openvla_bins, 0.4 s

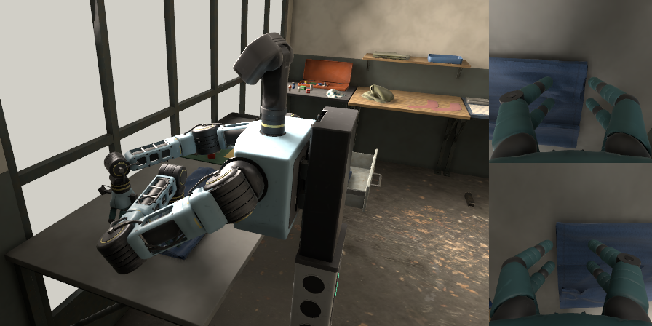R -395 203 1265, 0 89 46, 34 -43 84, 49, tips 19 -33 131, 19 33 131, -19 33 131, -19 -33 131. L -214 234 1205, -1 89 45, -33 42 -85, 49, tips 19 33 131, 19 -33 131, -19 -33 131, -19 33 131. Base. Camera 1512, 3 -91 -40

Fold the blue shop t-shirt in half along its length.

128 132 129 129 128 129 116 128 128 128 128 128 128 128 128 128 128 128 128 128 132 129 128 128 128 116 128 128 128 128 128 128 128 128 128 128 128 128 128 128 128
